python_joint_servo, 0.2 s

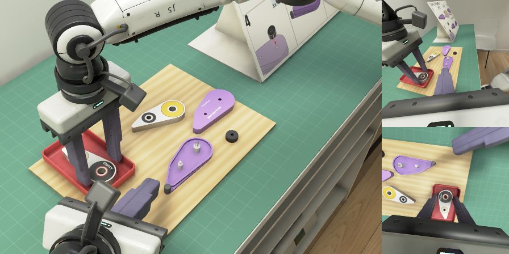R joints 103 10 -116 53 -65 80 64, 598 -108 38, 0 0 -100, 44 90 0, 53. L joints 79 36 -84 89 -48 49 -62, 490 -44 97, -7 -87 -49, -100 7 0, 0. Torso joints 303. Base. Camera 346 326 652, 16 -66 -73, -97 -26 3
right.servo_j([1.803, 0.166, -2.019, 0.917, -1.138, 1.402, 1.120])
right.gripper.move(0.053)
left.servo_j([1.380, 0.625, -1.465, 1.548, -0.844, 0.855, -1.083])
left.gripper.move(0.000)
torso.move(0.303)
base.move(0.000, 0.000, 0.000)

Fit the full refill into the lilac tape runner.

right.servo_j([1.839, 0.200, -2.006, 0.953, -1.136, 1.429, 1.075])
